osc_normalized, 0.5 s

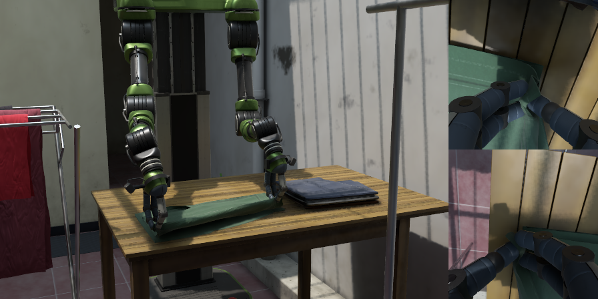R 749 -337 859, 0 0 -100, -98 -21 0, 0, tips 0 -12 144, 12 0 145, -12 1 145. L 612 108 849, 0 -1 -100, 99 14 0, 0, tips 0 12 144, 12 -3 146, -12 -3 146. Base. Camera 2121 -666 1328, -92 36 -18, 37 93 -1

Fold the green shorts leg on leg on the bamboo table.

[-0.097, -0.002, 0.002, 0.000, 0.000, 0.000, 1.00, 0.000, 0.000, 0.000, 0.000, 0.000, 0.000, 0.000, 0.000, 0.000, -0.095, 0.003, 0.002, 0.000, 0.000, 0.000, 1.00, 0.000, 0.000, 0.000, 0.000, 0.000, 0.000, 0.000, 0.000, 0.000, 0.101, 0.000, 0.000]
